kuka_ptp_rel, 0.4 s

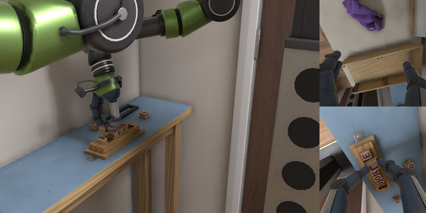R joints -39 14 67 28 -100 57, 394 77 73, 10 -5 -99, 94 -31 11, 22, tips 0 -14 145, 12 18 148, -12 32 147. L joints 77 25 73 42 -99 90, 282 728 218, 4 2 -100, 94 -33 3, 126, tips 0 75 145, 12 -74 147, -12 -74 147. Torso joints 809. Base. Camera -194 788 484, 47 -80 -37, -86 -51 0

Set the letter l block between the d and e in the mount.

R: PTP_REL {A1 -0.04, A2 0.60, A3 -2.07, A4 0.03, A5 0.86, A6 0.14}
R: GRIP(7.4)
L: PTP_REL {A1 0.00, A2 0.03, A3 -0.07, A4 0.00, A5 0.02, A6 -0.03}
